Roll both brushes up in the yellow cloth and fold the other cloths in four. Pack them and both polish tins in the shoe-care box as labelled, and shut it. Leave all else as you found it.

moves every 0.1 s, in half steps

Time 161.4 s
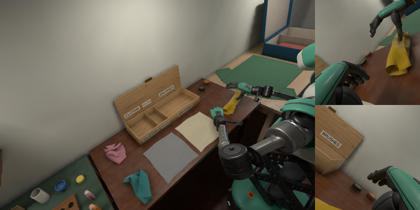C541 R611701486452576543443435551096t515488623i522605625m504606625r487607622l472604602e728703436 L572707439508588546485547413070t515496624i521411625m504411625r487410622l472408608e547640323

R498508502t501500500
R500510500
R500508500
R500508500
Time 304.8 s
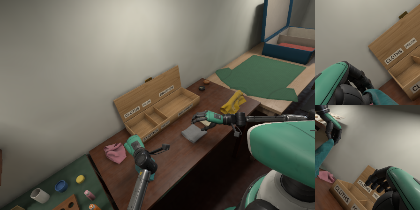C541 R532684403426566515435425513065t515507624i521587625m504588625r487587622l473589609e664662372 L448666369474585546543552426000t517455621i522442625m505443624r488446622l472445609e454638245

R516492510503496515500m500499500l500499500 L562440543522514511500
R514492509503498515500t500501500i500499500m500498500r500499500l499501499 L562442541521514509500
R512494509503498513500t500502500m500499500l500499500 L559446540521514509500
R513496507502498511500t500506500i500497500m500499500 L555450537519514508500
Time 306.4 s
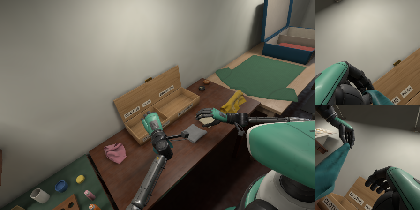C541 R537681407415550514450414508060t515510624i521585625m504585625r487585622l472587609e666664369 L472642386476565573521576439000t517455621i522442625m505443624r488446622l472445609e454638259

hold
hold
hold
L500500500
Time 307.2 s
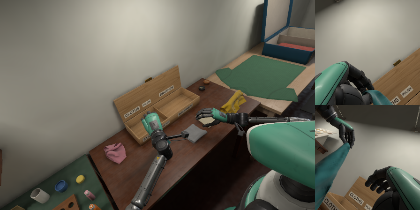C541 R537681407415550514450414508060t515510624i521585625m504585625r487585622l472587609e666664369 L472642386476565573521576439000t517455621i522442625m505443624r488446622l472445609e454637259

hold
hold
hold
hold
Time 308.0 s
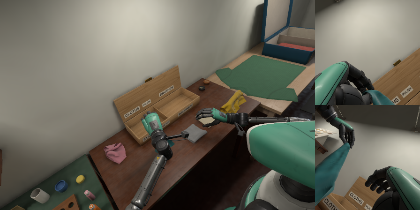C541 R537681407415550514450414508060t515510624i521585625m504585625r487585622l472587609e666664369 L472642386476565573521576439000t517455621i522442625m505443624r488446622l472445609e454637259

hold
hold
hold
hold
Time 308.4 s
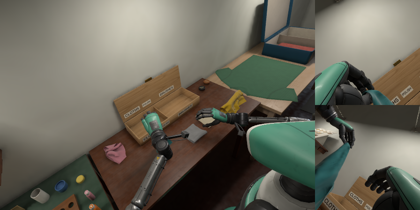C541 R537681407415550514450414508060t515510624i521585625m504585625r487585622l472587609e666664369 L472642386476565573521576439000t517455621i522442625m505443624r488446622l472445609e454637259

hold
hold
hold
hold
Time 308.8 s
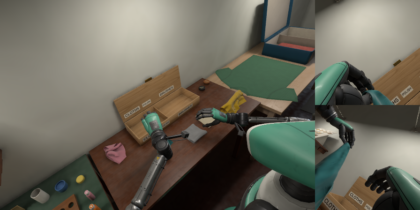C541 R537681407415550514450414508060t515510624i521585625m504585625r487585622l472587609e666664369 L472642386476565573521576439000t517455621i522442625m505443624r488446622l472445609e454637259

hold
hold
hold
hold
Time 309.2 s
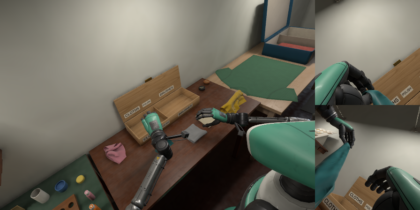C541 R537681407415550514450414508060t515510624i521585625m504585625r487585622l472587609e666664369 L472642386476565573521576439000t517455621i522442625m505443624r488446622l472445609e454637259

hold
hold
hold
hold
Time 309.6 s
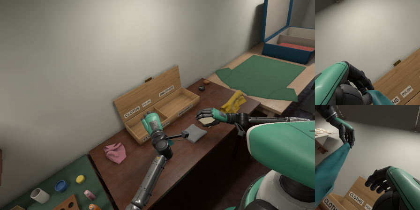C541 R537681407415550514450414508060t515510624i521585625m504585625r487585622l472587609e666664369 L472642386476565573521576439000t517455621i522442625m505443624r488446622l472445609e454637259

hold
hold
hold
hold
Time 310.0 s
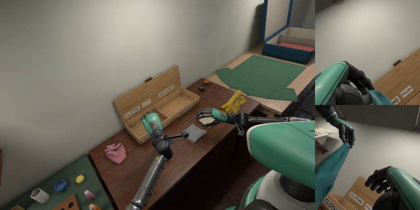C541 R537681407415550514450414508060t515510624i521585625m504585625r487585622l472587609e666664369 L472642386476565573521576439000t517455621i522442625m505443624r488446622l472445609e454637259

hold
hold
R492500498497500495500i500499500m500499500r500499500 L500496500
R484502498492500490500t500501500m500499500l500499500 L500494500
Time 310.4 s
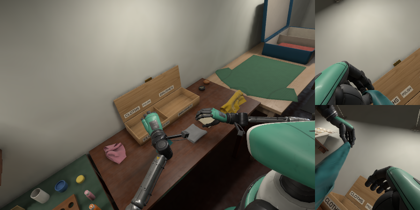C541 R536681406416552513449415509060t515510624i521584625m504584625r487585622l472587609e666663369 L472642387476565573521576439000t517455621i522442625m505443624r488446622l472445609e454637259

R478504499489498487500m500499500 L500492500
R477506501487498485500r500499500 L500492500
R475506501485498484500i500499500m500499500r500499500 L500490500
R471506500483500484500t500501500r500498500l500499500 L500488500
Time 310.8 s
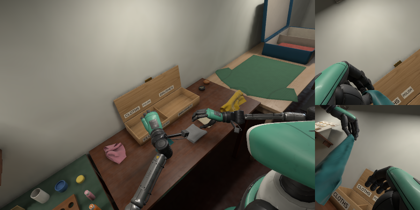C541 R531683406422562507440422517058t515510624i521583625m504584625r487584622l472585609e663659375 L472641387476565572521576439000t517455621i522442625m505443624r488446622l472445609e454637259

R471506500481500483500t500505500i500497500m500499500 L500488498
R471506500481500483500t500502500i500498500m500498500r500498500l500498500 L500488498
R473506500481500483500t500504500i500498500l500499500 L500490500
R473506500481500485500t500499500 L500492500
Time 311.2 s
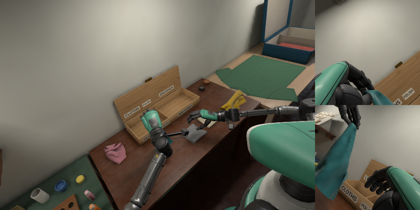C541 R526685406429571498431432527053t515514624i521581625m504582625r487582622l472584609e657653382 L472638387476565573521576439000t517455621i522442625m505443624r488446622l472445609e454636259

R475506501480502487500t499500500i500499500m500498500r500499500l500499500 L500492500
R473508500478502487500 L500490500
R469508499476502486500m500499500l500499500 L500490500
R467508501473504486500t500503500i500498500m500499500r500499500l500499500 L500490500
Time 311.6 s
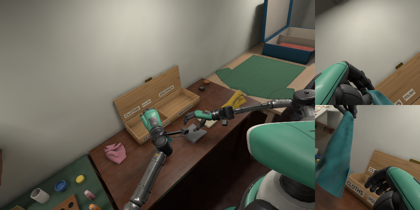C541 R520687406436576487426444538052t515513624i521580625m504580625r487581622l472583609e650644388 L472637387476565573521576439000t517455621i522442625m505443624r488446622l472445609e454635259

R465512500469506485500t501508500i500496500m500498500r500498500l500498500 L498490498
R465514500466506486500t501502500i500499500m500499500 L500490498
R463514500466508488500t500506500i500496500m500497500r500498500 L500492500
R465514502465510490500t500498500i500499500m500499500l500499500
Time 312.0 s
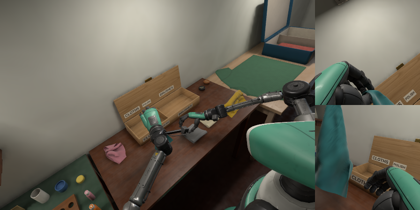C541 R513690405442576472424462553043t515519624i521577625m504578625r488579622l472581609e639635394 L472635387476564573521576439000t517455621i522442625m505443624r488446622l472445609e454634259

R465514502465510492500t500499500l500498500 L500498500
R467512503465510492500m500499500r500498500
R467512501464512494500r500499500
R467512499466514496500t500503500i500499500r500498500
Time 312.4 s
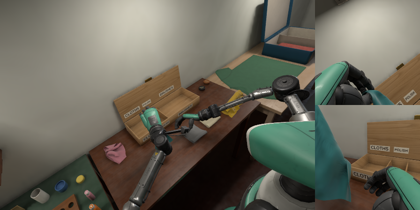C541 R507692405443571459427479565045t515517624i521577625m504577625r488578622l472579609e628628396 L472635387476565573521576439000t517455621i522442625m505443624r488446622l472445609e454634259

R470514497467514499500t500507499i500496499m500498499r500498500l500499500
R471512500467514499500t500502500i500499500m500499500
R473512502469514499500t500499500l500499500
R475512501471514500500i500500501m500499501
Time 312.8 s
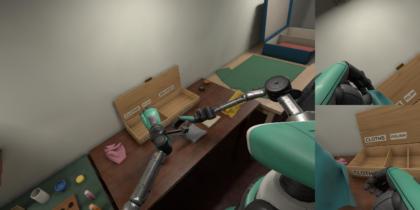C541 R500695405438560449435498576041t515520624i521575625m504576625r488576622l472578609e620628398 L472635387476565573521576439000t517455621i522442625m505443624r488446622l472445609e454634259

R478510499475512502500t500499500i500500501r500499500l500499500
R480508499477512503500t500502500i500499500m500499500
R484508500479512501500t500500501
R488506499485508501500
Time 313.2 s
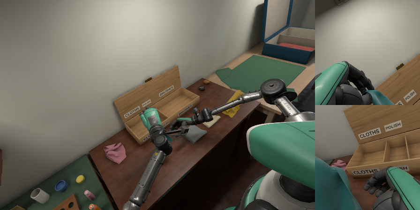C541 R496697404433551445442510581040t515520625i521574625m504575626r488575622l472577609e616632398 L472635387476565573521576439000t517455621i522442625m505443624r488446622l472445609e454634259

R494502499494504501500t500499500
hold
R502500500
hold
hold
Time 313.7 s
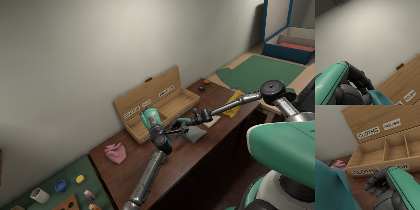C541 R496697404433550445442511581040t515519624i521574625m504575626r488575622l472577609e616633398 L472635387476565573521576439000t517455621i522442625m505443624r488446622l472445609e454634259

R495504495m500499500l500499500
R489508487t500501500r500499500
R484514482t500505500i500497500m500498500
R482514480t500502500i500498500r500498500l501499500
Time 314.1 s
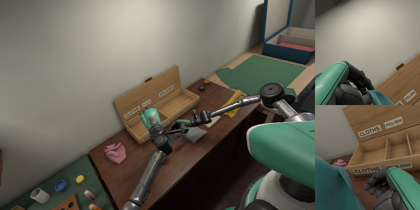C541 R493698402433550445442511581038t515520624i521574625m504574625r488575622l472577609e617639398 L472635387476565573521576439000t517455621i522442625m505443624r488446622l472445609e454634259

R482516480t500504500i500498500m500498500
R482516480t500499500m500499500l500498500
R484514482l500499500e495534495
R487512485e493526496
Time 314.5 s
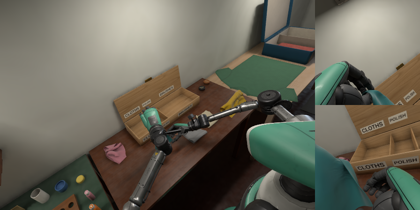C541 R490702398433550445442511581035t515522624i521572625m504572625r488573622l472575609e616648397 L472635387476565573521576439000t517455621i522442625m505443624r488446622l472445609e454634259

R492506490e495514497
Re496506499
hold
hold
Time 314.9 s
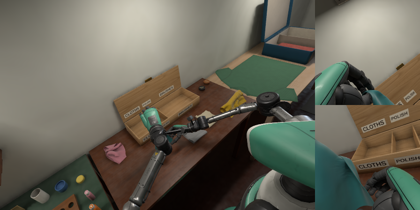C541 R489703397433550445442511581035t515521624i521572625m504572625r488573622l472575609e615650397 L472635387476565573521576439000t517455621i522442625m505443624r488446622l472445609e454634259

hold
R500498500
hold
R500496500
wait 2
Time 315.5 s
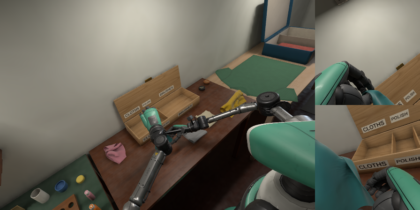C541 R489702397433550445442511581035t515521624i521572625m504572625r488573622l472575609e615649397 L472635387476565573521576439000t517455621i522442625m505443624r488446622l472445609e454634259

hold
Rt500502500i500499500m500499500r500498500l500498500
Rt500507499i500496499m500498499
Rt500504500i500496500m500496500r500495500l500495500
Rt500505499m500498499
Rt500499500i500500501m500499500l500498500
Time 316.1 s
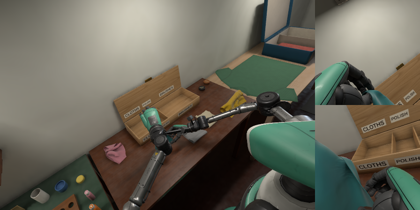C541 R489702397433550445442511581027t515526624i521568625m504569625r488569622l472571609e615649397 L472635387476565573521576439000t517455621i522442625m505443624r488446622l472445609e454634259

Rt500503500i500499500m500499500l500499500
Rt501508499i500496499m500498500r500497500l500496500
Rt500502501i500495500m500496501
Rt500499500i500499500m499500500r500496500l500495500
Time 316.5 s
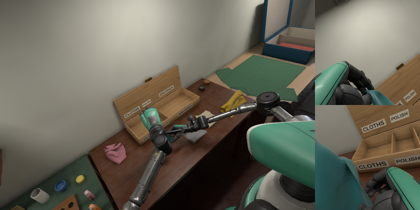C541 R489702397433550445442511581020t516531624i521565625m504566625r488565622l472567609e615649397 L472635387476565573521576439000t517455621i522442625m505443624r488446622l472445609e454634259

Rt500505498i500496499m500498499r500495500l500496500
Rt499500500i500499500m500498500r500499500l500501500
Rt500505500i500497500m500497500r500496500l500497500
Rt501509498i500494499m500496500
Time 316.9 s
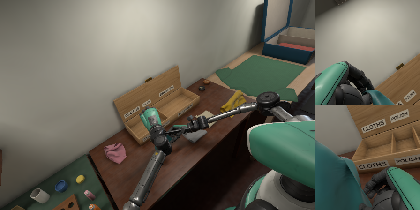C541 R489702397433550445442511581015t515533624i521562625m504564625r488562622l472564609e615649397 L472635387476565573521576439000t517455621i522442625m505443624r488446622l472445609e454634259

Rt502516495i500491497m500495498l500496500
Rt499498501i500499500m500497500r500500499l501500500
Rt499498501i500501501m500500501r500498500l500498500
Rt500504499i500498500m500499500l500498500
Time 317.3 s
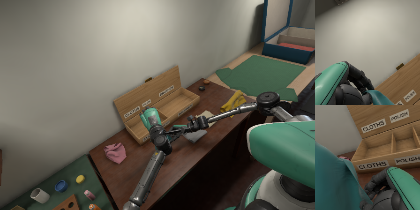C541 R489702397433550445442511581007t515537623i521559625m504561625r488559622l472561609e615649397 L472635387476565573521576439000t517455621i522442625m505443624r488446622l472445609e454634259

Rt501514495i500493498m500496499r500497500l500497500
Rt499496502i500501501m500498500r500499500l500499500
Rt499494502i500502501m500501501r500498500l500498500
Rt500502500i500497499m500499500r500498500l500498500
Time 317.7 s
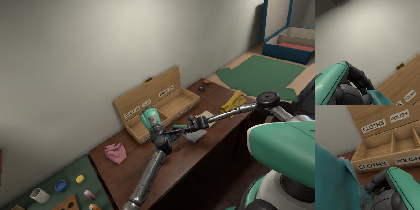C541 R489702397433550445442511581006t515538623i521558625m504560625r488557622l472559609e615649397 L472635387476565573521576439000t517455621i522442625m505443624r488446622l472445609e454634259

Rt502515494i500491497m500496498r500497500l500497500
Rt502516494
Rt500495502i500503501m500501501r500501500l500501500
Rt500501500i499499500m500501501r500499500l500499500
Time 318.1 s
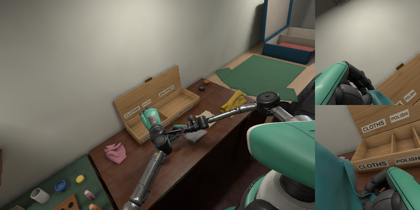C541 R489702397433550445442511581000t515542622i521557625m504557624r488555622l472557609e615649397 L472635387476565573521576439000t517455621i522442625m505443624r488446622l472445609e454634259

Rt501507498i499495498m500499500
Rt502514494i499491497m500496498
Rt502514494m500496498
Rt502514494r500499500
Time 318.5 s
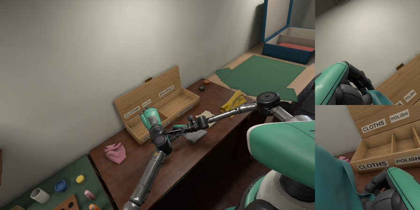C541 R489702397433550445442511581000t515544622i520557625m504556623r488554622l472556609e615649397 L472635387476565573521576439000t517455621i522442625m505443624r488446622l472445609e454634259

Rl501499500
Ri500491496m501497499
Ri500490496
hold
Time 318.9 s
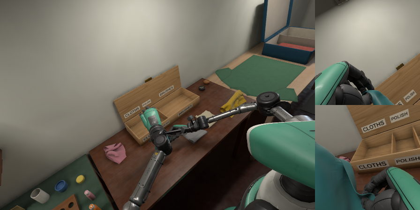C541 R489702397433550445442511581000t516545622i521557625m504556624r488553622l473555609e615649397 L472635387476565573521576439000t517455621i522442625m505443624r488446622l472445609e454634259

hold
hold
hold
hold
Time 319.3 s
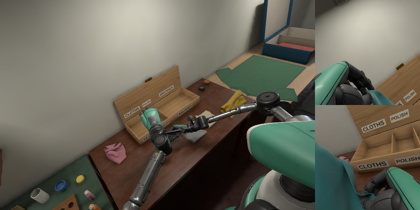C541 R489702397433550445442511581000t516545622i521557625m505556624r488553622l473555609e615649397 L472635387476565573521576439000t517455621i522442625m505443624r488446622l472445609e454634259

hold
hold
hold
hold
R502488500505498497500 L495506495
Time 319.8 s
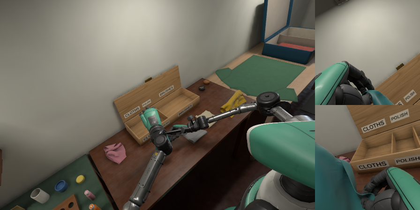C541 R489702397433550445442511581000t516545622i521557625m505556624r488553622l473555609e615649397 L472635387476565573521576439000t517455621i522442625m505443624r488446622l472445609e454634259

R504476501511496496500 L490512490496502499500
R504466501516494493500 L483518484494502499500
R504466499518492492500 L482518481494502499500
R504460501520492492500 L478522479492502498500
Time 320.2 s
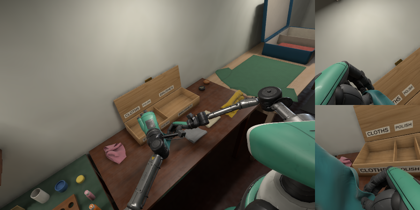C541 R490697397437558448439505579000t516545622i521557625m505556624r488553622l473555609e615642398 L469638384477567571521574436000t517455621i522442625m505443624r488446622l472445609e454635255

R506458501520492492500 L476524478492504498500
R508454502523492491500 L475526476492504498500
R508452502525492491500e502446498 L477528476491504496500
R506450499525492491500 L479530477491504496500
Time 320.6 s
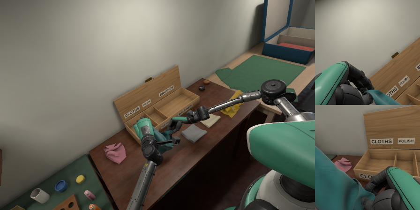C541 R491687398444570456435495576000t516545622i521557625m505556624r488553622l473555609e616633398 L464645378481572567520569431000t517455621i522442625m505443624r488446622l472445609e454635249

R506448499527492492500 L478530479490504498500
R506446499528492492500 L480532481490504498500
R508446502528492492500 L485530484490504498500
R508444502528494492500 L491532488490504498500e503492488
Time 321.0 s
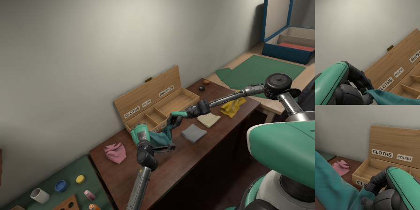C541 R493677399450581468430485570000t516545622i521557625m505556624r488553622l473555609e617624397 L460652375484577562519564426000t517455621i522442625m505443624r488446622l472445609e455636244

R508444502528494492500 L494532492490504498500
R508442500530496495500e507458489 L499534496488506497500
R508444500530496495500e507462489 L504538499488506497500
R506446499530496495500 L508540502488508497500
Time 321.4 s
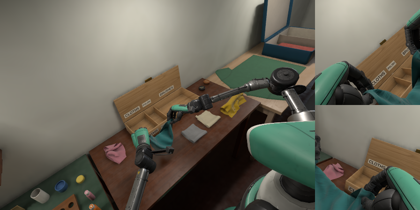C541 R495666400455588484427474563000t516545622i521557625m505556624r488553622l473555609e619616395 L461659374488581557518558421000t517455621i522442625m505443624r488446622l472445609e455635243

R508446500528498496500 L509546504486508497500
R508448500528498496500 L511548507486508499500
R508448500527498498500 L513550507486510499500
R508450500525500498500 L513550507486510499500
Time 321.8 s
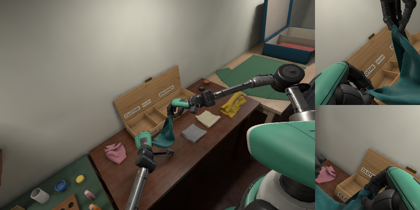C541 R496655401457590501426463556000t516545622i521557625m505556624r488553622l473555609e620611393 L463669375492587549513550414000t517455621i522442625m505443624r488446622l472445609e454635247

R508452500525500498500e507474489 L513550507484510496500
R506458499523500499500e505474489 L514548509486508497500
R506460499521500499500 L515542507488508499500r500501500
R506464499520502501500 L513538505490508500500
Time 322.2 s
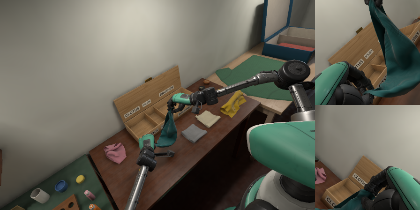C541 R498648401458590514425457551000t516545622i521557625m505556624r488553622l473555609e621607391 L465678376496591542509542410000t517455621i522442625m505443624r488446622l472445609e454636251

R506464499518502500500 L511530505492506500500
R506468501516502500500 L507522504494504501500e499494512
R504472501514500501500 L506514499494502499500
R502484498
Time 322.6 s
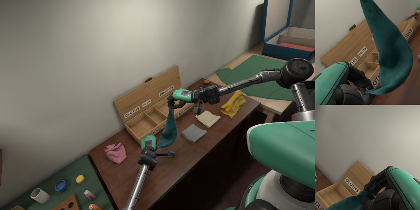C541 R499641402457587525426451546000t516545622i521557625m505556624r488553622l473555609e622604390 L467683377498593538506538408000t517455621i522442625m505443624r488447622l472445609e454635254

R502494498502500500500 L501502496t500489496
L497500493t500494498i499508497m500501499r500498500l500498500
R500500500 L496500491t499505501i499501499m500498500r500494500l500494500
L496500489t498513503i499496500m499495501r500493500l500492500
